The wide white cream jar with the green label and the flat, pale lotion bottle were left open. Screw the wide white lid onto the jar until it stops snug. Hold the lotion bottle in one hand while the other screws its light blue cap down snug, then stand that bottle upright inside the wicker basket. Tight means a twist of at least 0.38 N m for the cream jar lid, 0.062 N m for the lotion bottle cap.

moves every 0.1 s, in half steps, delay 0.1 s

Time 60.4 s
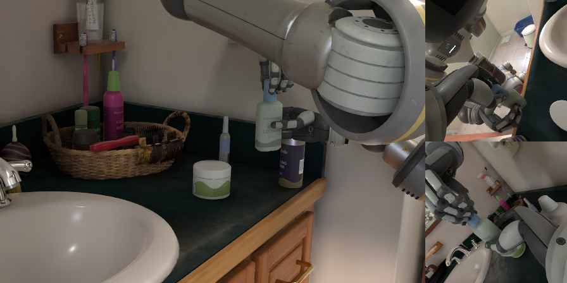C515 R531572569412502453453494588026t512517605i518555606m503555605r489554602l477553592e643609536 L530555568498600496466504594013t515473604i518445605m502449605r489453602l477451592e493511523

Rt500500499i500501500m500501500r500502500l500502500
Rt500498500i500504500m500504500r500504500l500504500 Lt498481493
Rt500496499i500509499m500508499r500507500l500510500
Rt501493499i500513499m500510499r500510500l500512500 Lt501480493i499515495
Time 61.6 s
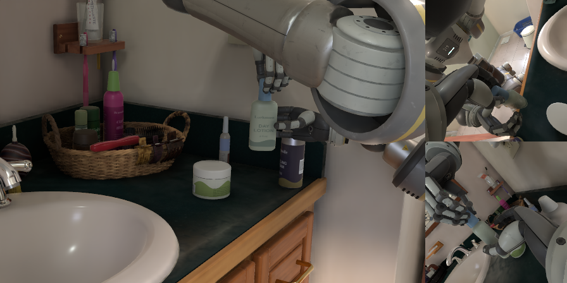C515 R531572569412502452452494588049t513509605i517570605m503570605r489570602l477572592e643608537 L526554566498600496466503594014t512475604i517447605m504449605r489453602l477451592e492507521

L446488501500450500500m500505498e469500466
L461494511500430500500t503481494i500512496m500506498e472504468
L468494518500422500500t503478492i500513495m500507497e473510466
L467496520500420500500t503477491i499514495e471512465
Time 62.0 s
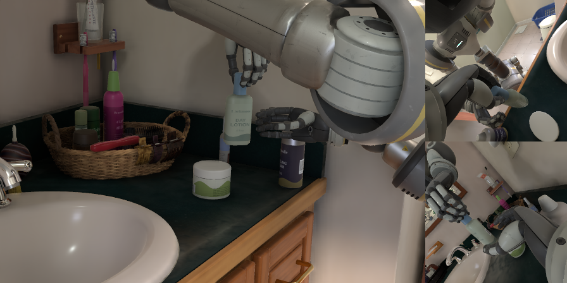C515 R531572569412502452452494588049t513509605i517570605m503570605r489570602l477572592e643608537 L515552566500600496437503578014t511475604i517447605m503449605r489453602l477451592e486507513

L466498524500420500500i499514495e473508464
L465498526500422500500t504477492e474502462
L468496526500422500500t504478492e476498459
L468496526500420500500e477496457
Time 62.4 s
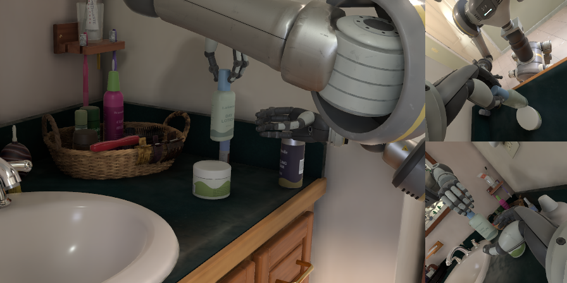C515 R531572569412502452452494588049t513509605i517570605m503570605r489570602l477572592e643608537 L508552571502600496405503530014t511474604i518447605m503449605r489453602l477451592e480508506

L465496526500420500500e479494456
L465498526500422500500e481492453
L466498524500422500500e484488455
L468496526502420501500e487482457
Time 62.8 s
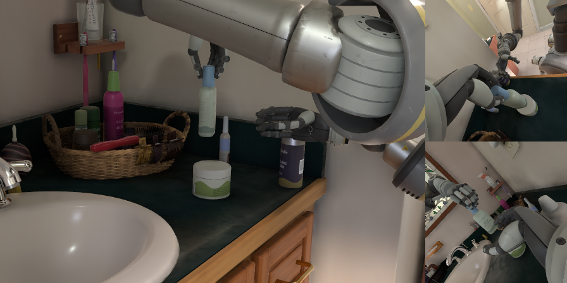C515 R531572569412502452452494588049t513509605i517570605m503570605r489570602l477572592e643608537 L501551577504600498404503471014t511474604i518447605m503449605r489453602l477451592e475507497

L468496526502420501500e492478458
L468498526500422500500e499470466
L466498524500422500500t505478492
L468498526500420500500e506468482
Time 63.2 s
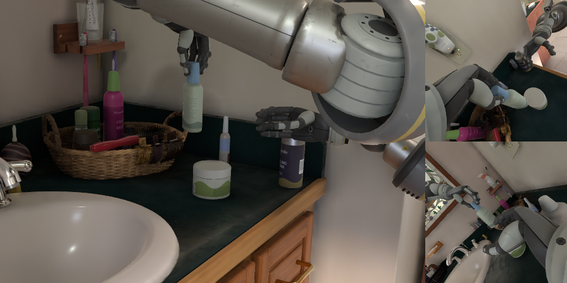C515 R531572569412502452452494588049t513509605i517570605m503570605r489570602l477572592e643608537 L494551581504600500431503428014t511474604i518447605m503449605r489453602l477451592e474502488

L466496527503420500500e507474491
L468498526501420498500e506486499
L468498526500420500500e509488512
L466498527500420500500e512490524
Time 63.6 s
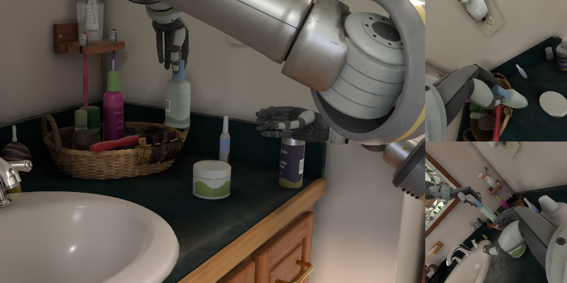C515 R531572569412502452452494588049t513509605i517570605m503570605r489570602l477572592e643608537 L486551587503600503490503401014t513475604i518447605m503449605r489453602l477451592e475497486

L464498530500422500500e516492535
L459500534500426500500e519498545
L444502543500432500500e523504561
L431506553497440500500e531512574
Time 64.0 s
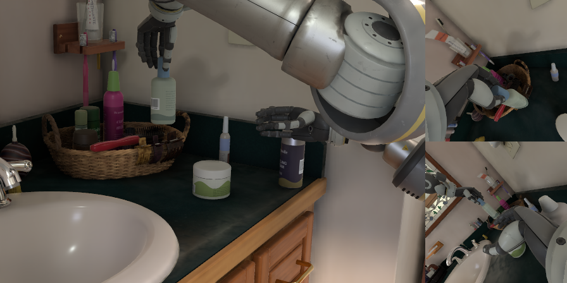C515 R531572569412502452452494588049t513509605i517570605m503570605r489570602l477572592e643608537 L478550594501600504544503410014t513475604i518447605m503449605r489453602l477451592e478496493

L426508556497444500500e539516583
L430506555497446500500e547522587
L438508548497450500500e551532588
L442508546497456500500
